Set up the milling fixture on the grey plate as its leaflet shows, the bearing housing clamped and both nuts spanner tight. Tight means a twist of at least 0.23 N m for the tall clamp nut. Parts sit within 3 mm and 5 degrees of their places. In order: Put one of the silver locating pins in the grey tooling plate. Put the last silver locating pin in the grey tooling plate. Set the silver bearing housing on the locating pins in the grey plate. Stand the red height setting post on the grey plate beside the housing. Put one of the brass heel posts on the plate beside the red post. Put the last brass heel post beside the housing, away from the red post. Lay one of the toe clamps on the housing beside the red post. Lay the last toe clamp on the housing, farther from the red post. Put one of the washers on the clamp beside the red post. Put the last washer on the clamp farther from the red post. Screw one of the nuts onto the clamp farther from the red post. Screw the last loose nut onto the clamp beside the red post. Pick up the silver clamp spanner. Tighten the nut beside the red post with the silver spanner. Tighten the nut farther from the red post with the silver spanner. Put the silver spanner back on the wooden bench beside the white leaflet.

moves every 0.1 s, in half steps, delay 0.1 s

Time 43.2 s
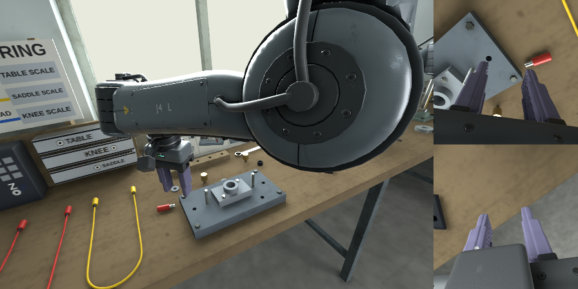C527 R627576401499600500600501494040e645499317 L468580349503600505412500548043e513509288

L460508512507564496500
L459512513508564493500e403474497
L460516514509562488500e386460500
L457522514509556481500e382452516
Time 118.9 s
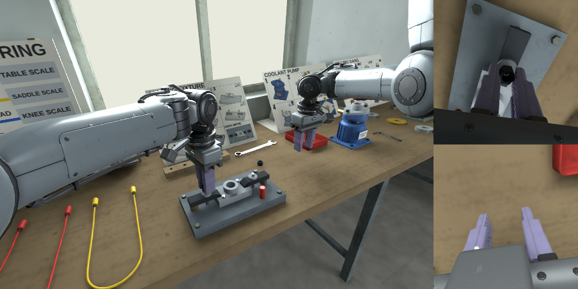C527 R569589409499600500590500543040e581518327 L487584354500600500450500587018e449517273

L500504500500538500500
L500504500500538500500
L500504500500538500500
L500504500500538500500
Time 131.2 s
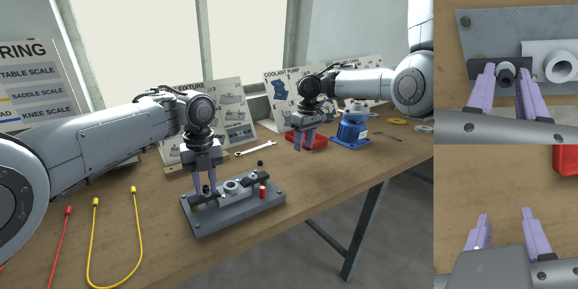C527 R569589409499600500590500543040e581518327 L486585353500600499591500542028e452518274

L498500501503388501500
L500500500502388499500
L500500500500390500500
L500500500500390500500
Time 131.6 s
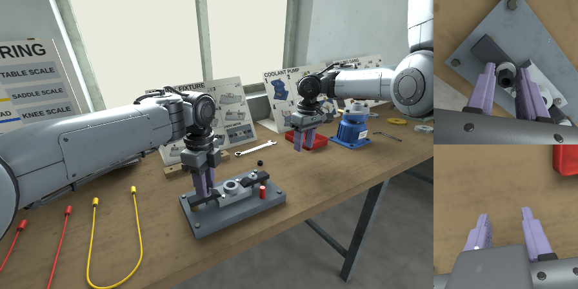C527 R569589409499600500590500543040e581518327 L486585353500600500528500596028e449517272

L498500501501388502500
L498500501500388500500
L500500500500388500500
L502500499500388500500
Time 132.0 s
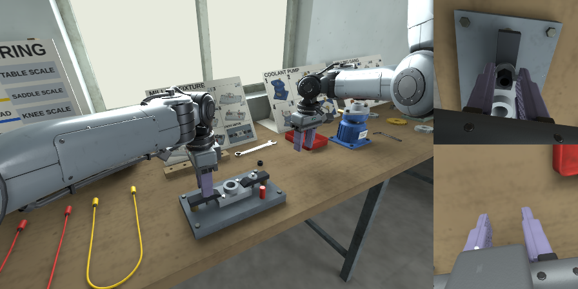C527 R569589409499600500590500543040e581518327 L486585353500600501445500583028e448516272

L500500500500390500500
L500500500500390500500e501506521
L500500500500388500500
L500500500500388500500
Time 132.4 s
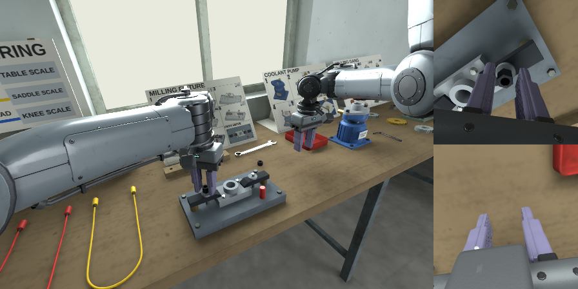C527 R569589409500600500590500543040e581518327 L486585353500600500401500512028e449518275

L500500500498388501500
L500500500498390501500
L501500502500390500500
L500500500500388500500
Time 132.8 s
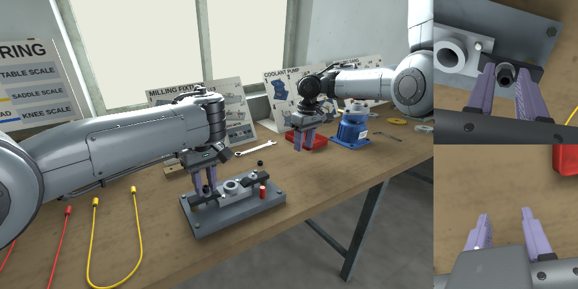C527 R569589409499600500590500543040e581518327 L486585353500600500426500433028e450519280

L501500497500388500500e506504518
L500500500500388500500e500502507
L498500501498388501500e499500503
L498500501498388501500e500498500
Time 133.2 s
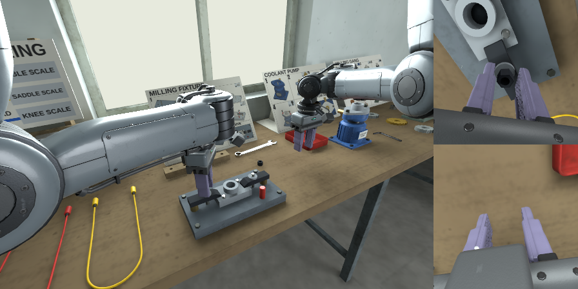C527 R569589409499600500590500543040e581518327 L486585353500600500492500400028e452520281

L501500502500390500500e503500498
L502500499500388500500e505502497
L500500500500388500500e502500496
L498500501500388500500e504500495
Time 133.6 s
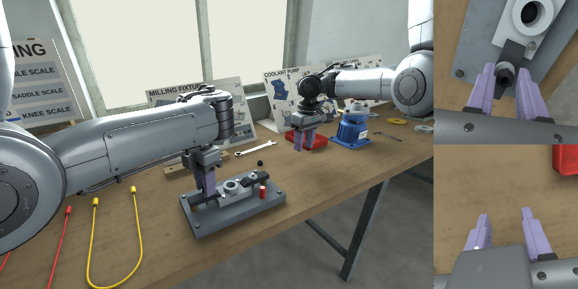C527 R569589409499600500590500543040e581518327 L486585353501600499570499429028e452520281

L500500500500388500500e504500500
L502500499501396502472e504500502
L500500500501436502500
L500500500500478500500
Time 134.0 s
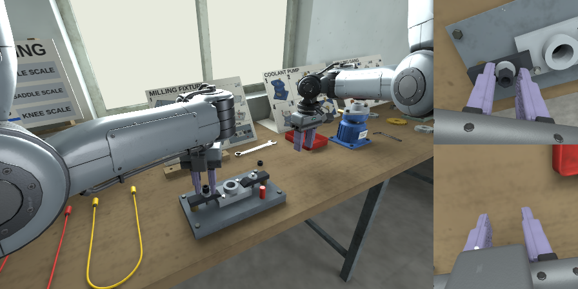C527 R569589409500600500590500543040e581518327 L486585353500600500600500502028e453520281

hold
hold
L500500500500500500500
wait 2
L500500500500548500500
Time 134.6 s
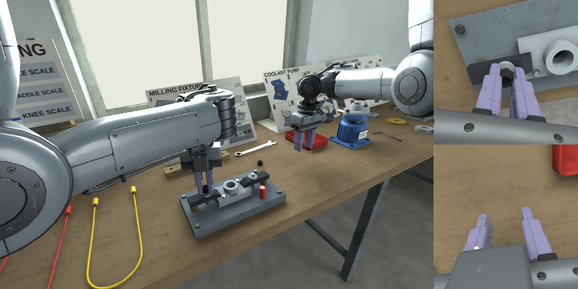C527 R569589409499600500590500543040e581518327 L486585353501600500600499504016e453520281

L500500500500596500500
L500500500500612500500
L500500500500612500500
L500500500500612500500
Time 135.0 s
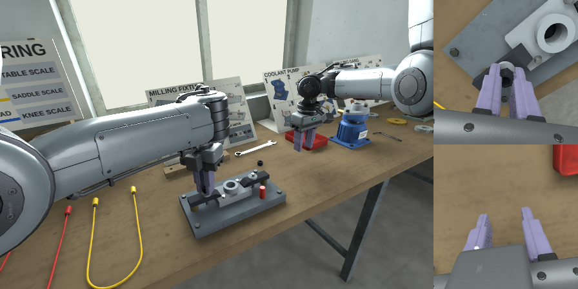C527 R569589409499600500590500543040e581518327 L486585353500600500580499440016e451518277

L500500500500614500500
L500500500500612500500
L500500500500612500500
L500500500500612500500
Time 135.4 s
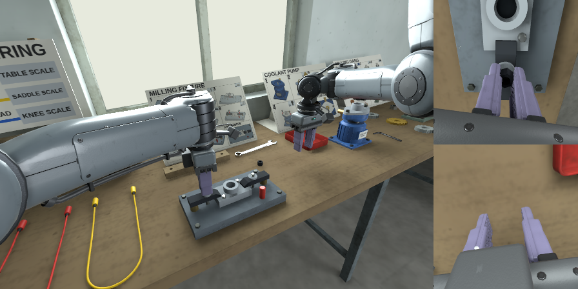C527 R569589409499600500590500543040e581518327 L486585353500600499517499401016e449517275

L500500500500612500500
L500500500500610500500
L500500500500610500500
L500500500500612500500
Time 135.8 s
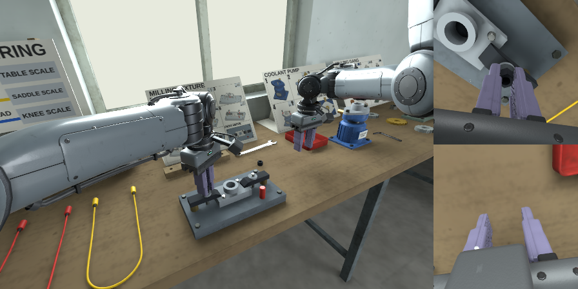C527 R569589409499600500590500543040e581518327 L486585353500600500428500430016e448517272

L500500500500612500500
L500500500500612500500
L500500500500612500500
L500500500500610500500
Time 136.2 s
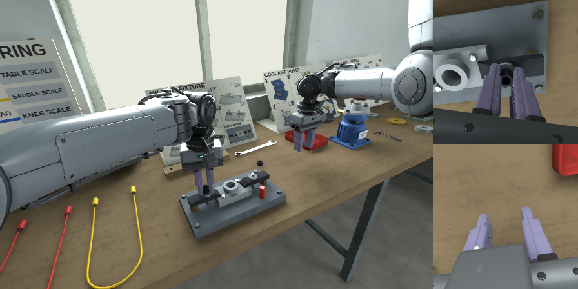C527 R569589409499600500590500543040e581518327 L486585353500600500400500499016e448516272

L500500500500610500500
L500500500500612500500
L500500500500612500500
L500500500500612500500
